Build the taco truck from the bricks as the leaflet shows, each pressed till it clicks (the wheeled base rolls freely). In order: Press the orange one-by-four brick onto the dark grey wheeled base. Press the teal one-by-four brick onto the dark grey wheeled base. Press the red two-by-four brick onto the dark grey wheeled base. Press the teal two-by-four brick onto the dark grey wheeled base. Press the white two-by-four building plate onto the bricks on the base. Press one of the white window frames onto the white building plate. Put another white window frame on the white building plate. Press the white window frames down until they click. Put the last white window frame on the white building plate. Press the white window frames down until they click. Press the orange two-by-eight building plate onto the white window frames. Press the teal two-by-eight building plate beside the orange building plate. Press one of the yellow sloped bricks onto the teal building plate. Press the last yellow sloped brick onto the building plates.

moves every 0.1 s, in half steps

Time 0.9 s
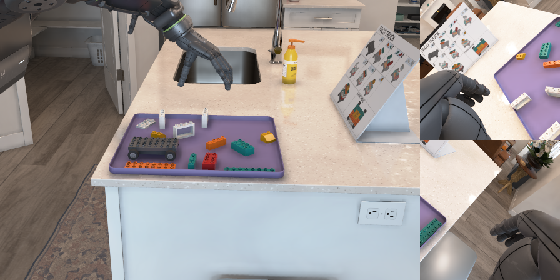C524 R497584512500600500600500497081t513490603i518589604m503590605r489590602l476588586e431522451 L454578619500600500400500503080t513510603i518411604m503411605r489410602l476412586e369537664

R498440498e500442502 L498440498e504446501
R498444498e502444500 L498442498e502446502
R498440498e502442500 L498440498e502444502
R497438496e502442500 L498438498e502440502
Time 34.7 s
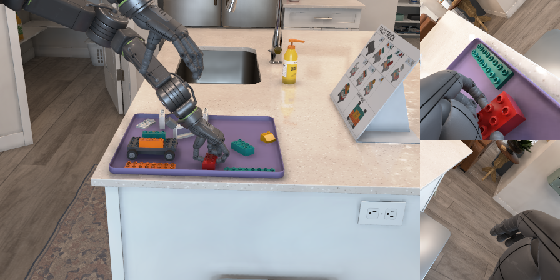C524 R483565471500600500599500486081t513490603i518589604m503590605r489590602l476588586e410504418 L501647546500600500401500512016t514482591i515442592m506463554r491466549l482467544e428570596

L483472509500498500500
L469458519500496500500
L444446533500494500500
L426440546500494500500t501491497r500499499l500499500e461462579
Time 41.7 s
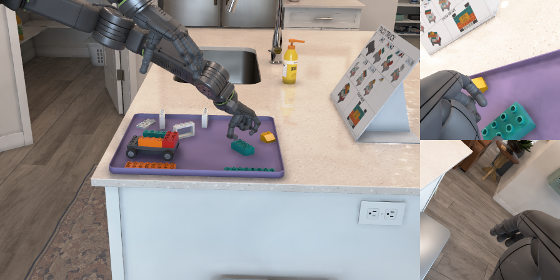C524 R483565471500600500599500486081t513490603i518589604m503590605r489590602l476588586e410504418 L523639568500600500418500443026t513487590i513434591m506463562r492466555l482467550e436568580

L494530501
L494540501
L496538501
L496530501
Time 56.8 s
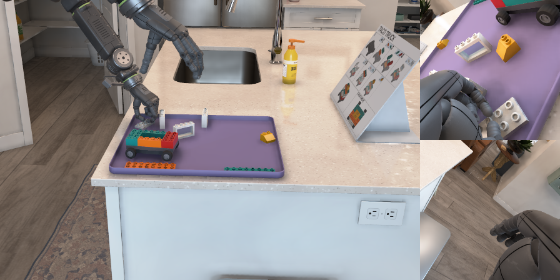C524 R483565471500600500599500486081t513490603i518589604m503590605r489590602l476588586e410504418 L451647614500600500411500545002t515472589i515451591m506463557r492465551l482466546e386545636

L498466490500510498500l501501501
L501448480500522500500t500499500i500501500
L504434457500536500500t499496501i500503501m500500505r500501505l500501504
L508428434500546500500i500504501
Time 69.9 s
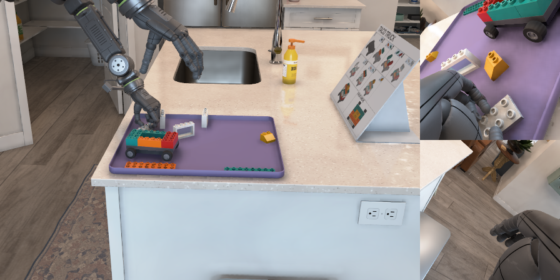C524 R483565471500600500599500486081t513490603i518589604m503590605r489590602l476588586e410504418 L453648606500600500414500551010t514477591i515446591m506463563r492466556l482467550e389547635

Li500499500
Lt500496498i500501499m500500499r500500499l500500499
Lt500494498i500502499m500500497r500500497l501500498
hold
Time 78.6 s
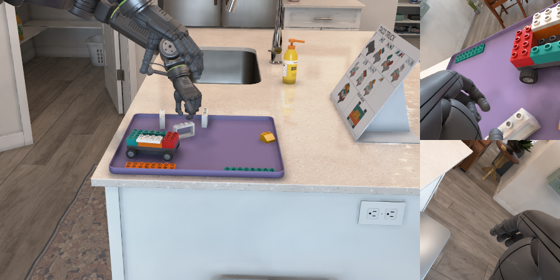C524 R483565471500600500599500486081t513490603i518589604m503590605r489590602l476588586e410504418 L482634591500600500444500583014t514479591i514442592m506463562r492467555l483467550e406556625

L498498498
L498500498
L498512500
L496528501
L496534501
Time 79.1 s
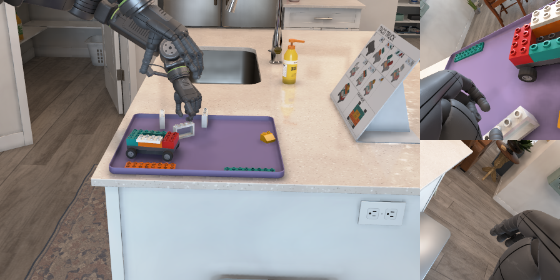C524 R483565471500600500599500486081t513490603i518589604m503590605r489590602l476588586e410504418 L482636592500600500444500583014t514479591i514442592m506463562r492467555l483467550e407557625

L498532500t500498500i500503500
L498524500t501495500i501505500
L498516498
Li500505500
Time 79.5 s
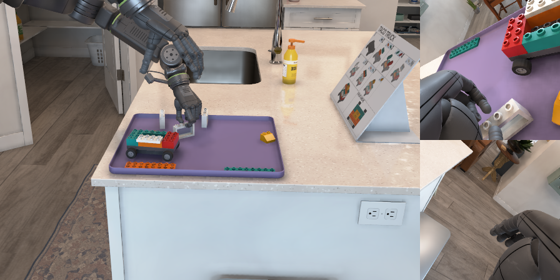C524 R483565471500600500599500486081t513490603i518589604m503590605r489590602l476588586e410504418 L482640592500600500444500583009t514476591i515445592m506463562r492467555l483467550e408560624

Lt500498500i500505500
Li501505500
Lt499501499i500501499
Lt500497497i501504497m500500498r500499499l500500499
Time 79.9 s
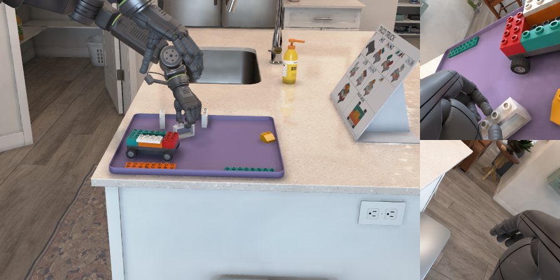C524 R483565471500600500599500486081t513490603i518589604m503590605r489590602l476588586e410504418 L482641592500600500444500583006t515475591i515450592m506463562r492467555l483467550e408560623

Lt501493496i501507496m500500497r500500497l500500498
Lt501492496i501507496
Lt501491497i501509496m500500497l501500498
L498498498i502509496m500500497r500500498l501500498
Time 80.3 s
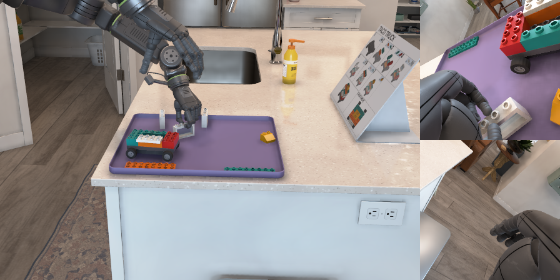C524 R483565471500600500599500486081t513490603i518589604m503590605r489590602l476588586e410504418 L482641592500600500444500583005t515474590i515450591m506463560r492467553l482467548e408560623

Lr500500498
Lm500500497r500500498l500500498
hold
Lt501491496m500500497r500500498l500500498
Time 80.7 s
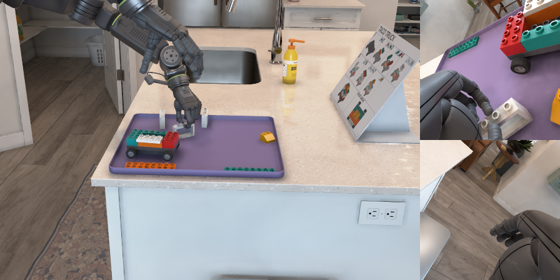C524 R483565471500600500599500486081t513490603i518589604m503590605r489590602l476588586e410504418 L482641592500600500444500583005t515474590i516450592m506463556r492467551l483467546e408560623

L498494498
L495486497500502500500
L490470489500512500500m500499498r499499498l500499499
L483456480500524500500
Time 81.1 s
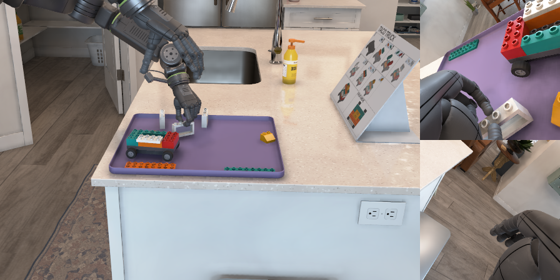C524 R483565471500600500599500486081t513490603i518589604m503590605r489590602l476588586e410504418 L481639591500600500446500584005t515474590i516450592m506463553r492466549l482467544e407559624

L468442462500538500500
L453434442500550500500e500472510
L440432424500560500500r500499499l500499499e498468510
L430438414500568500500
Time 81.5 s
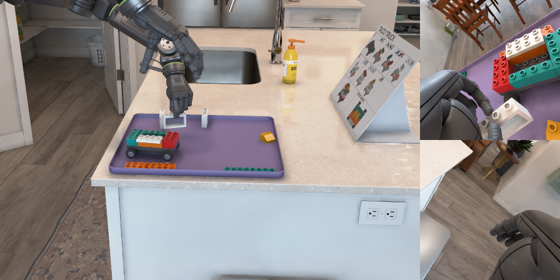C524 R483565471500600500599500486081t513490603i518589604m503590605r489590602l476588586e410504418 L475629582500600500471500596005t515474590i516450592m506462552r492466548l482466543e406555626

L428450412500568500500
L433466419500566500500
L448488435500558502500
L462504453498548502500
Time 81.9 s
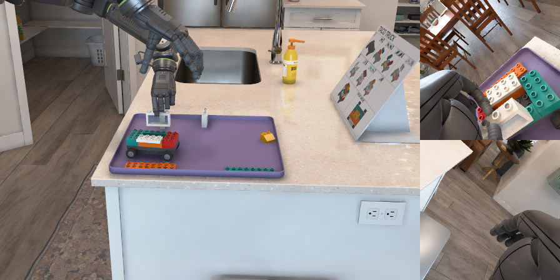C524 R483565471500600500599500486081t513490603i518589604m503590605r489590602l476588586e410504418 L465625571501600501505499600005t515474590i516450592m506462552r492465547l482465543e407553626

L477508471
L488506486498516500500
hold
hold
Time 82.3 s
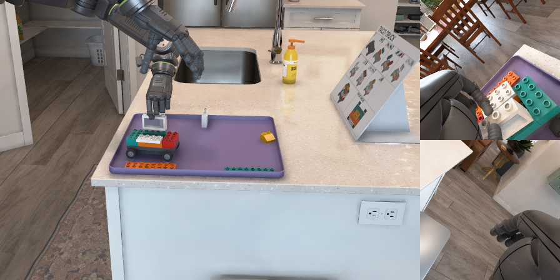C524 R483565471500600500599500486081t513490603i518589604m503590605r489590602l476588586e410504418 L463626568500600500514500599005t515474590i516450592m506462552r492465547l482465543e409555624

hold
hold
L499500496502494502500
L499502496502490502500
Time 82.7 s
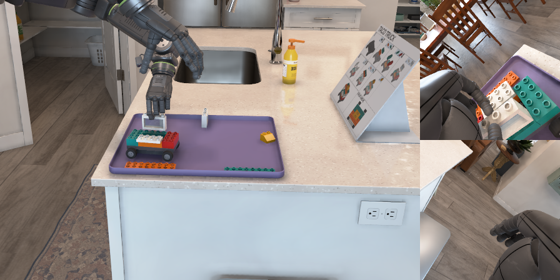C524 R483565471500600500599500486081t513490603i518589604m503590605r489590602l476588586e410504418 L463626568500600500513500599005t515474590i516450592m506462552r492465547l482465543e409555624

L500504498
L498506498
L498506498t502491496r500499500
L498506498
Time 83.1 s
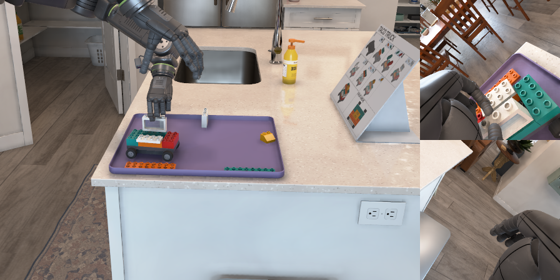C524 R483565471500600500599500486081t513490603i518589604m503590605r489590602l476588586e410504418 L464627568499600501510499599005t515474590i516450592m506462552r492465547l482465543e409555624

L498506498
hold
hold
hold
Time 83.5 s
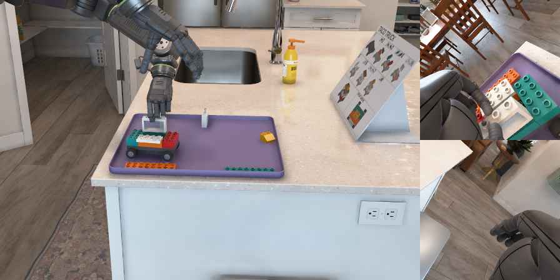C524 R482565471500600500599500486081t513490603i518589604m503590605r489590602l476588586e410504418 L464627568500600501510499599005t516474590i516450592m506462552r492464547l482465543e409555624

hold
L498498498
L498492498
L500492498500504500500
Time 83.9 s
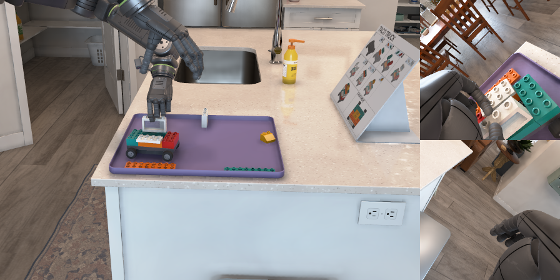C524 R483565471500600500599500486081t513490603i518589604m503590605r489590602l476588586e410504418 L464627568499600501510499599005t516474590i516451592m506462552r492464547l482465543e409555624

L500492500498510500500
L500498500
L498502498
L498504498
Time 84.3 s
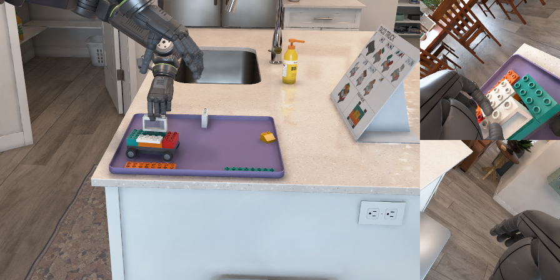C524 R483565471500600500599500486081t513490603i518589604m503590605r489590602l476588586e410504418 L464627568499600500515500599005t516474590i516451592m506462552r492464547l482465543e410556623

L498504498
L498504498
L498504498
hold
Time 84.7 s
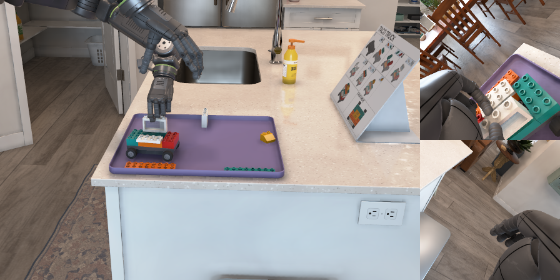C524 R482565471500600500599500486081t513490603i518589604m503590605r489590602l476588586e410504418 L464628568499600500515500599005t516474590i516450592m506462552r492464547l482465543e410556623

hold
hold
L498502500
L496498501500502502500
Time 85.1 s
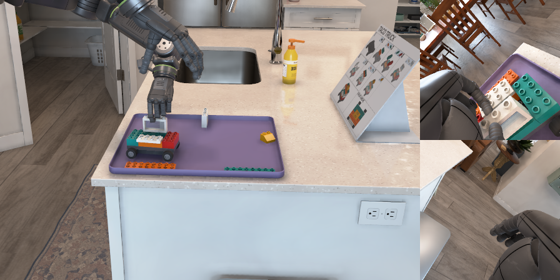C524 R483565471500600500599500486081t513490603i518589604m503590605r489590602l476588586e410504418 L464628568499600500515500599005t516474590i516450592m506462552r492464547l482465543e410556623

hold
L496498503500506500500
L498498500500512500500
L498498500500516500500
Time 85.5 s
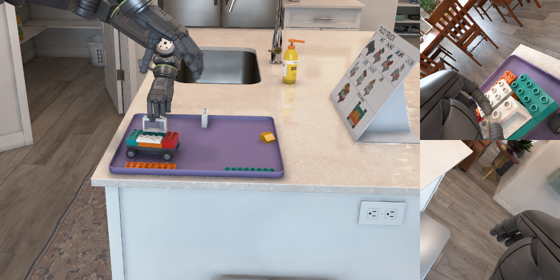C524 R483565471500600500599500486081t513490603i518589604m503590605r489590602l476588586e410504418 L464628568499600500518501598005t516474590i516451592m506462552r492464547l482465543e410556623

L498498498500514500500
L498500498
L498500498500496500500
L498502498500488500500
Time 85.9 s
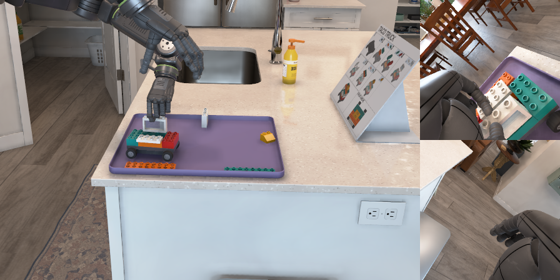C524 R483565471500600500599500486081t513490603i518589604m503590605r489590602l476588586e410504418 L464628568498600500522501598005t517474590i516451592m506462552r492464547l482465543e411557622

L496502499500488500500
hold
L498500498
hold
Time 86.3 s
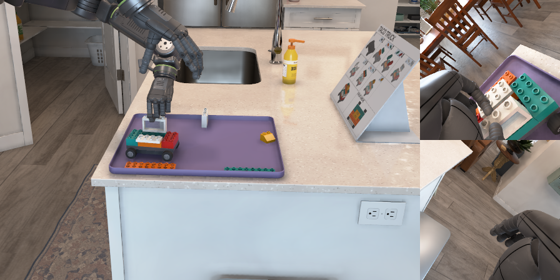C524 R482565471500600500599500486081t513490603i518589604m503590605r489590602l476588586e410504418 L464628568498600500518501598005t516474590i516451592m506462552r492464547l482465543e411557623

hold
hold
hold
hold
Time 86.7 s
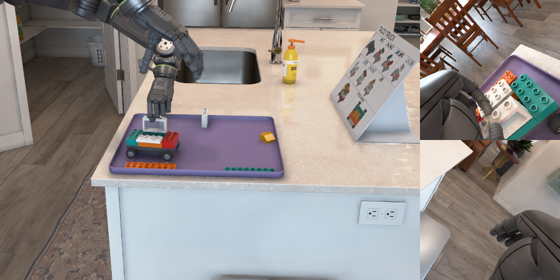C524 R483565471500600500599500486081t513490603i518589604m503590605r489590602l476588586e410504418 L464628568498600500517501598005t516474590i516451592m506462552r492464547l482465543e411557623

L498504498t501489496i501510494
L498508498t501487494i502513492
L498512498t501486494
L498514498
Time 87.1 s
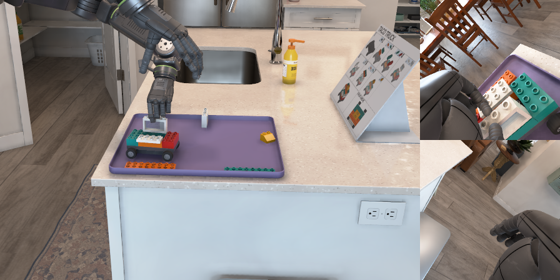C524 R482565471500600500599500486081t513490603i518589604m503590605r489590602l476588586e410504418 L464628568499600500518501598005t516474590i515451591m506462552r492464547l482465543e411557623

L498516498
L498516498502498500500
hold
hold
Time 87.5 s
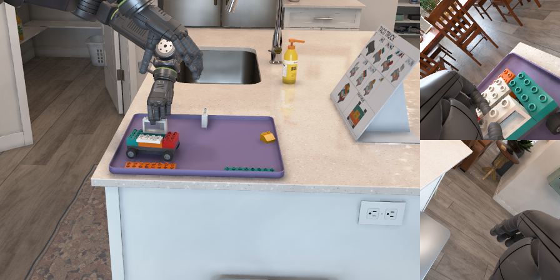C524 R482565471500600500599500486081t513490603i518589604m503590605r489590602l476588586e410504418 L464630568499600500517500599004t516474589i515452590m506462552r492464547l482465543e411558622

hold
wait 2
L498502500t501494498i501506498
L498500500t500499500i500501500
L498498500t500501500i500499500
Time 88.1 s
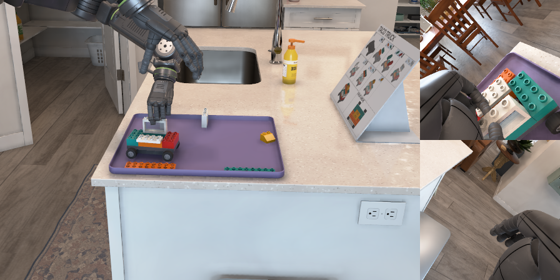C524 R483565471500600500599500486081t513490603i518589604m503590605r489590602l476588586e410504418 L464630568498600500517500599005t516474589i515450590m506462552r492464547l482465543e411557622

Lt500502500i500499500
Lt500503500i500499500
Li500499500
L496492501
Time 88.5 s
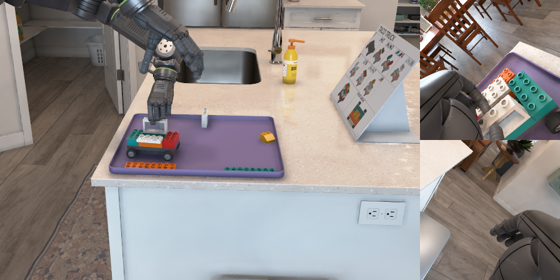C524 R483565471500600500599500486081t513490603i518589604m503590605r489590602l476588586e410504418 L464630568498600500517500599009t516477589i515449590m506462552r492464547l482465543e411557622

L498482500t500499500
L501468504500488498500e494480511
L506456511500474498500t499501500i499498499e485472519
L516456528500454500500i499496500m500500501r500500501l500500501e477468524
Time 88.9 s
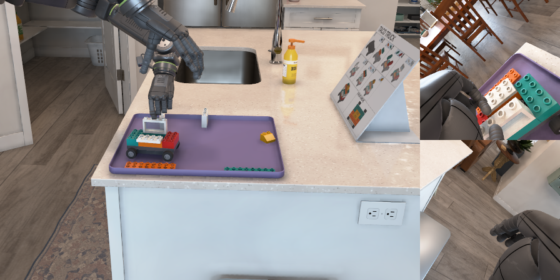C524 R483565471500600500599500486081t513490603i518589604m503590605r489590602l476588586e410504418 L465625570499600500509500600009t516477589i515447590m506462552r492464547l482465543e409555624

L529462546500440500500i499495501m500501505r500500503l500500502
L545476568500426500500t499501501m500502506r500501503l500501502
L557490584500416498500t499501501m500501506r500502505l501502505
L568506599500408498500i500499501m499500505r500501504l500501503
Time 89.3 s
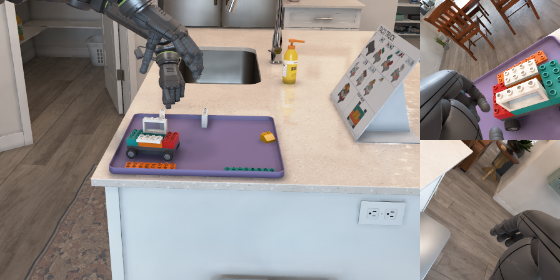C524 R483565471500600500599500486081t513490603i518589604m503590605r489590602l476588586e410504418 L472622580499600500469500595012t515478590i514443591m506464559r492466552l482467547e404551628

L573518606500406498500m499500504r500501504l500500503
L573528610500404498500r500500502l500500501
L573534610502404498500r500500502l500500501
L573540610502404498500l500500501
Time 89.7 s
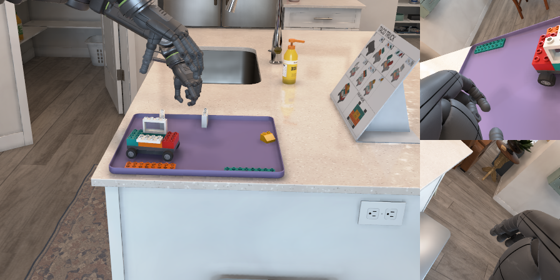C524 R483565471500600500599500486081t513490603i518589604m503590605r489590602l476588586e410504418 L484626598499600499426500567013t514479590i514443592m505464562r492466555l482467549e402551629

L571542605502406498500
L563540594502412498500l501501501e533510479
L552534577502420498500
L539524555504432497500
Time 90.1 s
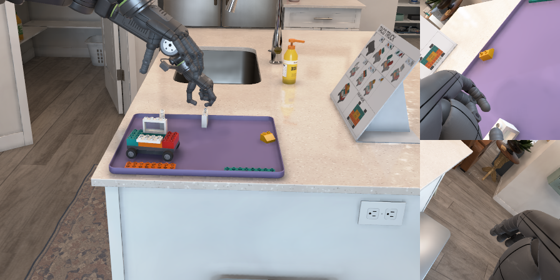C524 R483565471500600500599500486081t513490603i518589604m503590605r489590602l476588586e410504418 L494633612499600499403499526013t514479590i514443592m505464562r492466555l482468550e406553626

L524516535504446497500
L513508518504464497500
L505502507
hold
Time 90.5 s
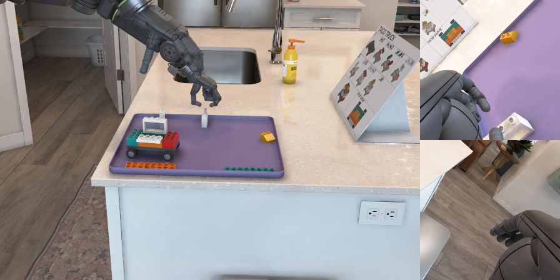C524 R483565471500600500599500486081t513490603i518589604m503590605r489590602l476588586e410504418 L496634616500600500400500507013t514479590i514443592m505464562r492466555l482468550e409553625

hold
hold
L498498498500500500500
hold
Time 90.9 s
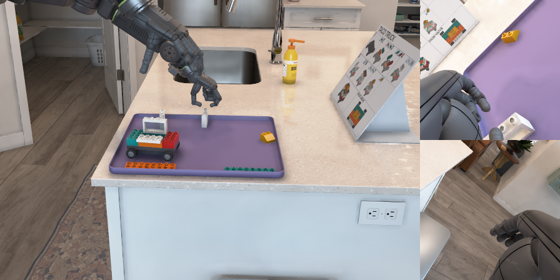C524 R483565471500600500599500486081t513490603i518589604m503590605r489590602l476588586e410504418 L497634616500600500400500506013t514479590i514443592m505464562r492466555l482468550e409553625

hold
hold
L494512499
L492526501
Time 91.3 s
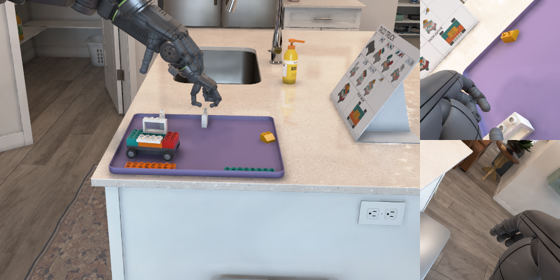C524 R483565471500600500599500486081t513490603i518589604m503590605r489590602l476588586e410504418 L496635616500600500400500506013t514479590i514443592m505464562r492466555l482468550e409553625

L492534501
L494532501t500497500i500503500
L496524499t500495500i500505500
L497516496i500505500
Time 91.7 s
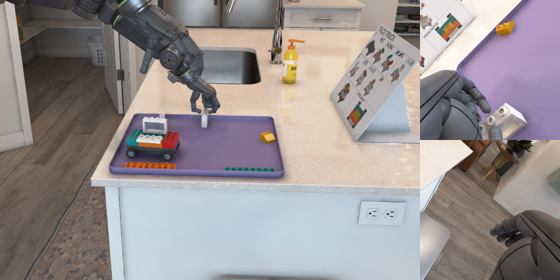C524 R483565471500600500599500486081t513490603i518589604m503590605r489590602l476588586e410504418 L496641616500600500400500506008t514476591i514446592m505464562r492466555l482468550e410555623

L497508496i501505500
Li501505500
Lt500499500i501505500
Lt500501500i500502499
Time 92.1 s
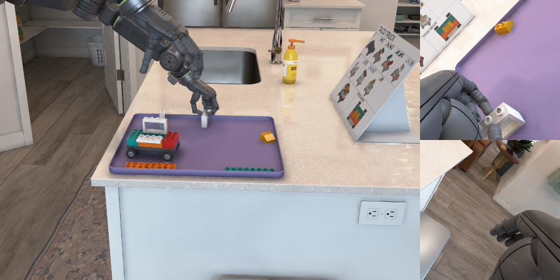C524 R483565471500600500599500486081t513490603i518589604m503590605r489590602l476588586e410504418 L496641616500600500400500506005t514474591i515449593m505464562r492466555l482468550e410556623

Lt500498498i500503497m500499499r500500499l500499499
Lt501495497i501505496m501500497r500500497l500500498
hold
Lt501494498i501506498m500500497l501500498
Lm500500497r500500498l501499498
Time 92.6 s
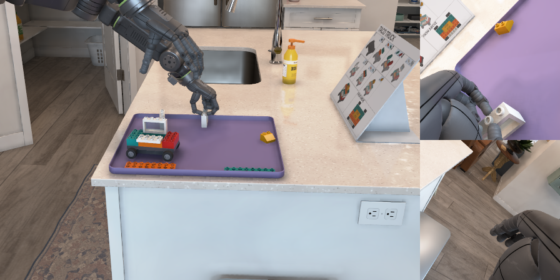C524 R483565471500600500599500486081t513490603i518589604m503590605r489590602l476588586e410504418 L496641616500600500400500506005t515474590i515450591m506464559r492466553l482467548e410556623

Lr500500498
Lm500500497r500500498l500500498
hold
Lt500493497i501506497m500500497r500500498l500500498
L498494498
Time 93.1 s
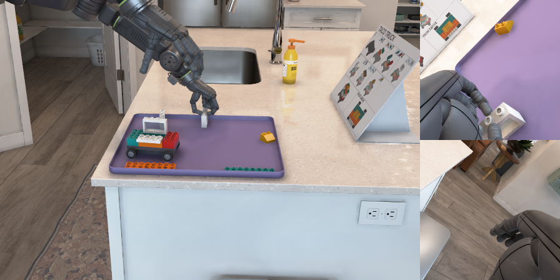C524 R483565471500600500599500486081t513490603i518589604m503590605r489590602l476588586e410504418 L496641616500600500400500506005t515474590i515450592m505464554r492466550l482467545e410556623

L495486495
L488476474m500499499r500499498l500499499
L480468446500502500500
L469460416500504500500
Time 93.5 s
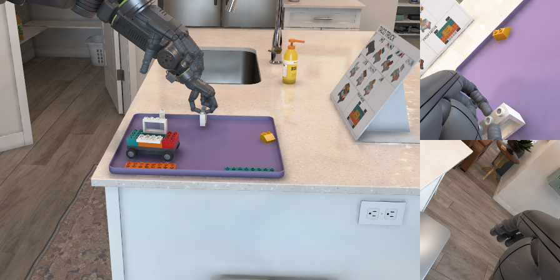C524 R483565471500600500599500486081t513490603i518589604m503590605r489590602l476588586e410504418 L495639613500600500400500506005t514474590i515450592m505463553r492466548l482466544e409554624

L462452395500506500500
L458448381
L455448375500504500500t501493497m500499500r499499499l500499499
L454450373500504500500
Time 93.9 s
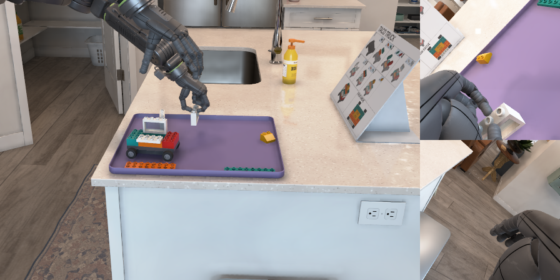C524 R483565471500600500599500486081t513490603i518589604m503590605r489590602l476588586e410504418 L488631594500600500400500509005t514474590i515450592m505462553r492465547l482465543e406552627

L454452371500506500500e508494497
L452456372e519498489
L454462369500506500500
L455472375
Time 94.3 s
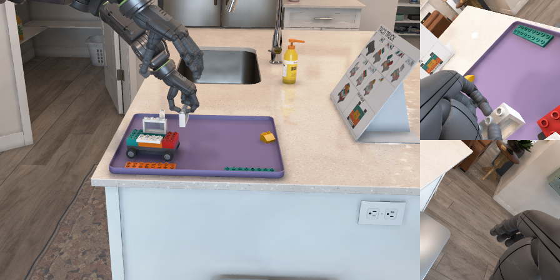C524 R483565471500600500599500486081t513490603i518589604m503590605r489590602l476588586e410504418 L481624574500600501401500512006t515474590i515450592m505462553r491465547l482465542e407552626

L458484387500506500500
L466502412
L476516437498504500500
L484518464
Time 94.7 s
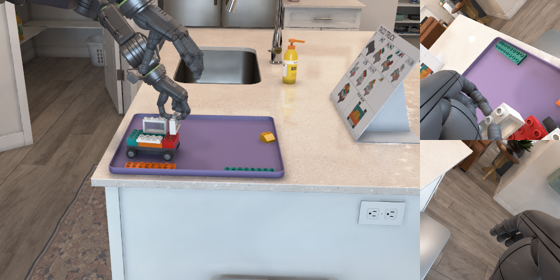C524 R483565471500600500599500486081t513490603i518589604m503590605r489590602l476588586e410504418 L477625560500600501401500514006t515474590i515450592m505462553r491465547l482465542e412555622

L491512481
hold
hold
hold
L498502500500502502500
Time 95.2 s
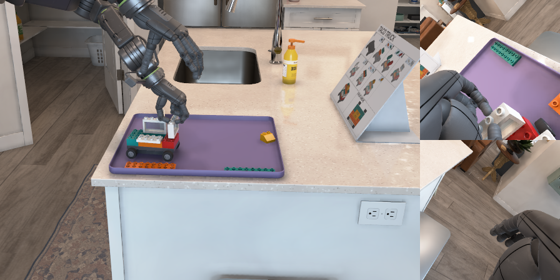C524 R483565471500600500599500486081t513490603i518589604m503590605r489590602l476588586e410504418 L476626559500600500401500515006t515474590i515450592m505462553r491465547l482465542e412556621

L498506500499502504500
L498506500
L498506500498502502500
L498506498
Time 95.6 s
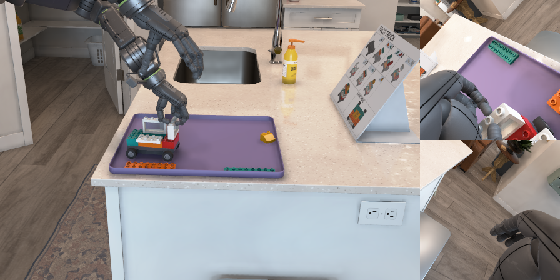C524 R483565471500600500599500486081t513490603i518589604m503590605r489590602l476588586e410504418 L476627559498600499401498516006t515474590i515450592m505462553r491465547l482465542e413556621

L498506498
L498504498
L498504498
hold
hold
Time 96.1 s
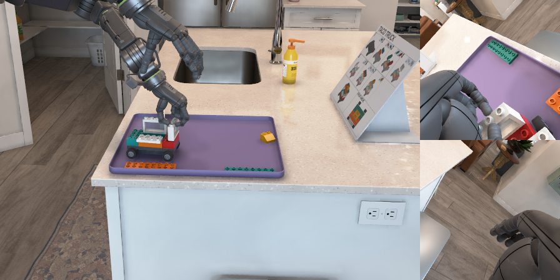C524 R483565471500600500599500486081t513490603i518589604m503590605r489590602l476588586e410504418 L476628559498600499401498516006t515474590i515450592m505462553r491465547l482465542e413557621

L498500500
Lt501495498i501505498r500499500
L498498500t500498499i500502499r500499500
Lt500501500i500499500r500501500
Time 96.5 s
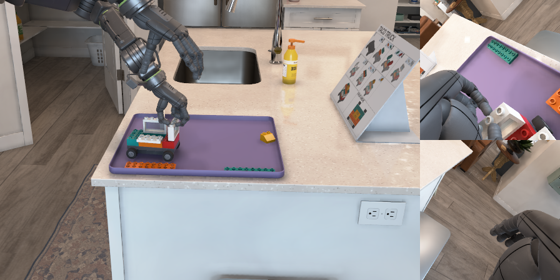C524 R483565471500600500599500486081t513490603i518589604m503590605r489590602l476588586e410504418 L476628559498600499401498516006t515474590i515450592m505462553r491464547l482465542e413557621

Lt500502500r500501500
Lt500503500i500498500
Lt500503500i500497500
hold
